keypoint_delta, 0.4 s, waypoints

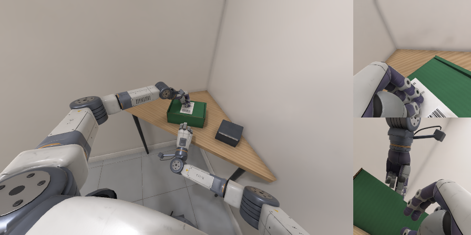R 44 541 453, 20 34 92, 7 -94 34, 16, tips 15 31 124, 24 62 125, 6 63 125, -10 41 66, -21 39 59. L 70 485 594, 38 92 -5, -53 18 -83, 0, tips 16 -46 122, 25 -52 126, 5 -41 119, -10 -42 57, -22 -41 51. Base. Head 22 45. Camera 592, 0 71 71, 100 0 0

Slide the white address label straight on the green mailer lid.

R500500510499505499500496502t499500500i500500500m500501500r500500500l500500500 L500498502501501499501501499t499501501i500503499m500492505r500501503l501501502 B500500500
